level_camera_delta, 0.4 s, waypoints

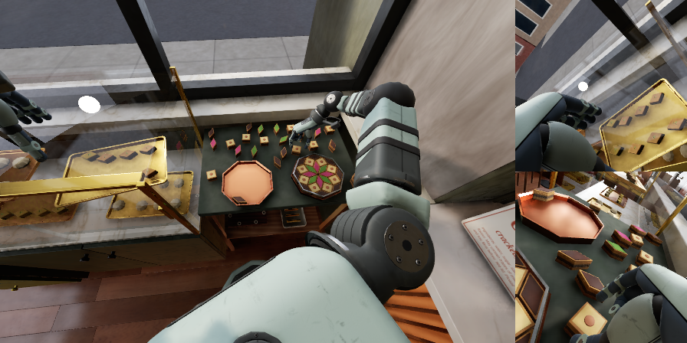R 167 582 481, -3 93 -37, -100 0 7, 28, tips 12 11 104, 12 68 105, 5 37 62, -9 34 55. L -353 223 209, 0 100 0, 50 0 -87, 81, tips 13 10 103, 18 -89 104, 3 -89 105, -11 -90 102. Base. Head -30 58. Camera 616, 0 85 53, 100 0 0

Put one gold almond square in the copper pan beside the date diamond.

R498517504500500500494t500506500i500495500m500500500r500500499 L500500500 B500500500
